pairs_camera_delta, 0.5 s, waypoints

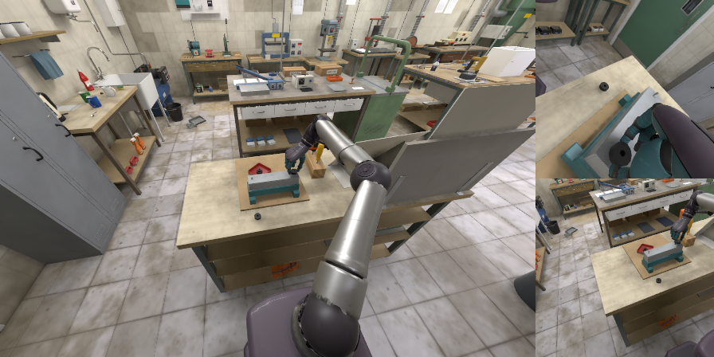R 123 -36 843, -1 72 70, -90 30 -31, 17, tips 15 23 125, 15 67 126, 6 44 74, -10 40 66, -21 39 60. Base. Camera 709, 0 -72 -69

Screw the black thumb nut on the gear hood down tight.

position x=+0 y=+0 z=+1 rotation rx=-0.4 ry=+0.2 rz=+0.1 grip=-16 thumb thumb_x=+1 thumb_y=+17 thumb_z=-5 index index_x=+3 index_y=-16 index_z=-6 middle middle_x=+0 middle_y=+0 middle_z=-4 ring ring_x=+0 ring_y=+0 ring_z=-4 little little_x=+1 little_y=+2 little_z=-4 | base forward=+0 left=+0 turn_left=+0.0
